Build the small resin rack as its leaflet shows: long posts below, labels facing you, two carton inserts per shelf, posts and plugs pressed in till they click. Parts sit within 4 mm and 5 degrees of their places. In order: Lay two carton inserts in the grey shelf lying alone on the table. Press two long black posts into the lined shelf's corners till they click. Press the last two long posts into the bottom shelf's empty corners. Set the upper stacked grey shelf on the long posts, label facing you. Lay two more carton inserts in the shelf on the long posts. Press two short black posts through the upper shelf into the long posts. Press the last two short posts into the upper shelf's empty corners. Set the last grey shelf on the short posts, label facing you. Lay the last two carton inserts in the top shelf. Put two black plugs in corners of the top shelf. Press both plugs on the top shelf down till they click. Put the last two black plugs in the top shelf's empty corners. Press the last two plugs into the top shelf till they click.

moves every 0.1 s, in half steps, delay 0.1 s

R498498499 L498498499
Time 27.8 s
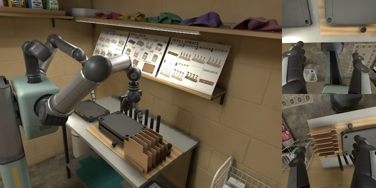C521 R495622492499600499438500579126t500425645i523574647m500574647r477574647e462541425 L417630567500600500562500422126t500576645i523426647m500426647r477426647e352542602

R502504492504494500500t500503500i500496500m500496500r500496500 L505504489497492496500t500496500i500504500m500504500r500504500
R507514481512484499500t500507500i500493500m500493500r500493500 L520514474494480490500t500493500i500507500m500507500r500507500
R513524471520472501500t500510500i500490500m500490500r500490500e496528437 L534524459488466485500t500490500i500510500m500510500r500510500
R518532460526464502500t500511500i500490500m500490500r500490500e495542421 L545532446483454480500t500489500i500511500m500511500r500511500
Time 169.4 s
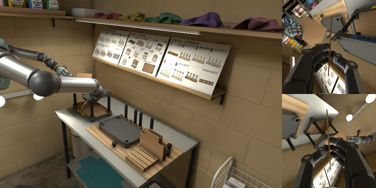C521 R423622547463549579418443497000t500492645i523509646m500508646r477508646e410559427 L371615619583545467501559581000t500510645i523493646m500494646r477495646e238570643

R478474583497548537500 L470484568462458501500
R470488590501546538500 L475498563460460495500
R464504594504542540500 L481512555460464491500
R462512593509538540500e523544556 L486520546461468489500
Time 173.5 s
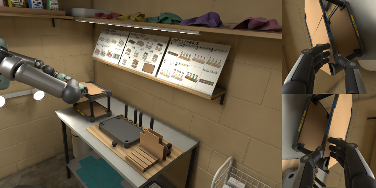C521 R395643613516557581513418555002t500487647i523507645m500507645r477507646e415592483 L360641654581558509443582492002t500515647i523494645m500495645r477495646e229576639

Li500499500r500499500
Ri500501500m500501500r500501500 Lt500501500m500499500
Rt500500499i500501500m500501500r500501500 Lt500500499i500499500m500499500r500498500
Rt500498499i500503500m500503500r500503500 Lt500502499i500497500m500497500r500496500
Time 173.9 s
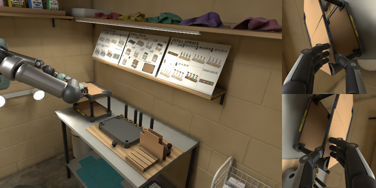C521 R395643613515558580513419557006t500485647i523509645m500509645r477509645e415592483 L360641654580559509442581492007t500518647i523493646m500493646r477494646e229576639

Rt500494499i500508501m500508501r500508501 Lt500505498i500491500m500491500r500490500
Rt500493498i500511501m500511501r500511501 Lt500506498i500490501m500489501r500489501
Rt500496498i500508501m500508501r500508501 Lt500503499
Rt500499499i500503501m500503501r500503501 Lt500500499m500495501
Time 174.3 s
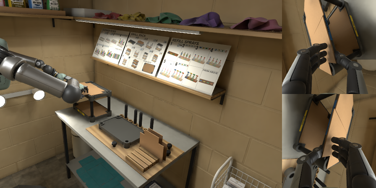C521 R395643613515558580513419557019t500480646i523517646m500517646r477517646e415592483 L360641654580559509442581492019t500522645i523485646m500485646r477485646e229576639

hold
R496498494t500501500r500499500 L497498496i500499500
R487502487 L488502487t500498500i500499500
R477506479 L482504478
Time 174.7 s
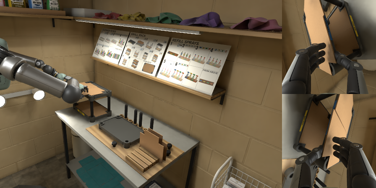C521 R395643613515558580513419557021t500479645i523518647m500518647r477518647e415592483 L359641653580559509442581492021t500521645i523483646m500482647r477482646e229576639

R471500481496500500500 L483500471501500503500
R470490494493502501500 L493494470499498506500
R470484512488502501500 L514488469498498513500
R477484524485502499500 L527486473499498515500
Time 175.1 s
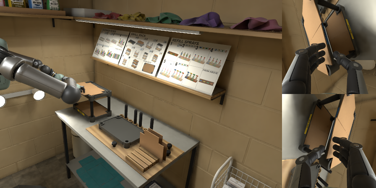C521 R388643610515562577514421560020t500480645i523518647m500518647r477518647e415593484 L357641647578562509439579491020t500520645i523482646m500482647r477482646e227575639

R493486528488502501500 L529488488501498512500
R503492524493502501500 L525492499
R512496517 L521496506
R515496514e501490516 L515498510
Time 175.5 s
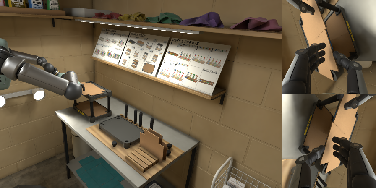C521 R387641617516567572515426565020t500480645i523518647m500518647r477518647e413592494 L363640646574567510434574491020t500520645i523482646m500482647r477482646e235576641

R518498513 L517496511
R518498513497500501500 L515496514501500503500
R515496505485500504500 L507496513498500517500
R512492495472500506500 L497494510495500529500
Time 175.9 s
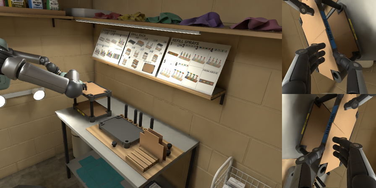C521 R391641620516569571515428567020t500480645i523518647m500518647r477518647e413590498 L366640649572569510432573491020t500520645i523482646m500482647r477482646e239576642

R511492492472500506500 L497490510495500527500
R512494495480500504500 L500492509498500521500
R511494501488500501500 L504494509
R511496505 L510496507500500504500
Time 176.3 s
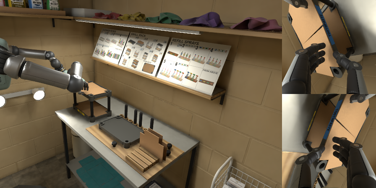C521 R394641619513580558517441578020t500480645i523518647m500518647r477518647e412586507 L366639652559580508420560489020t500520645i523482646m500482647r477482646e248573644

R512498506 L510498507e519494503
R508496506 L510496507
R499488502 L505490498
R488480496 L500482487
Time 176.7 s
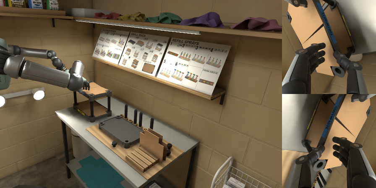C521 R396640621513581557517442579020t500480645i523518647m500518647r477518647e412584509 L368638654558581507420559489021t500520645i523482646m500482647r477482646e252571645

R485472499 L499470484
R487470503 L505468485
R494480504 L505480489
hold
